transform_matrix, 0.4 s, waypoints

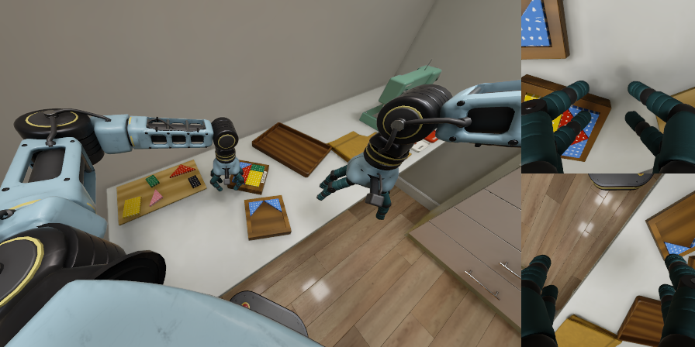R 409 -83 246, 0 0 -100, 0 100 0, 112, tips 19 -66 131, 19 66 131, -19 66 131, -19 -66 131. L 430 285 91, -5 8 -100, -51 86 10, 38, tips 19 27 131, 19 -27 131, -19 -27 131, -19 27 131. Base. Camera 125 31 599, 60 25 -76, 38 -92 0
right matrix: -1.000 0.000 -0.002 0.409 0.000 1.000 -0.001 -0.083 0.002 -0.001 -1.000 0.246; gripper: 0.112; thumb: 0.019 -0.066 0.131; index: 0.019 0.066 0.131; middle: -0.019 0.066 0.131; ring: -0.019 -0.066 0.131
left matrix: -0.860 -0.508 -0.048 0.430 -0.511 0.856 0.083 0.285 -0.001 0.096 -0.995 0.091; gripper: 0.038; thumb: 0.019 0.027 0.131; index: 0.019 -0.027 0.131; middle: -0.019 -0.027 0.131; ring: -0.019 0.027 0.131
base: 0.000 0.000 0.000

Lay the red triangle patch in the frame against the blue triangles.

right matrix: -1.000 0.000 -0.001 0.409 0.000 1.000 -0.001 -0.083 0.001 -0.001 -1.000 0.246
left matrix: -0.409 -0.911 -0.057 0.444 -0.913 0.407 0.031 0.374 -0.005 0.065 -0.998 0.091; ring: -0.019 0.028 0.131
